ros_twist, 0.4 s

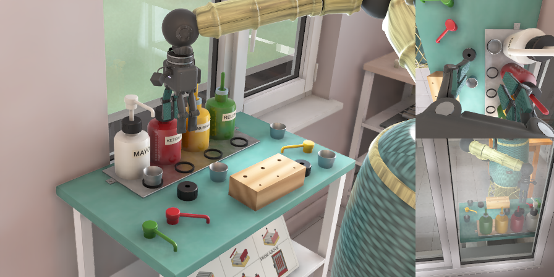R 710 93 185, 1 -1 -100, 100 -8 1, 70. Camera -298 719 751, 72 -51 -46, -56 -83 5

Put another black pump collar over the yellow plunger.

twist: {linear: {x: -0.109, y: 0.027, z: -0.192}, angular: {x: 0.01, y: -0.01, z: 0.45}}
gripper: {position: 0.070}
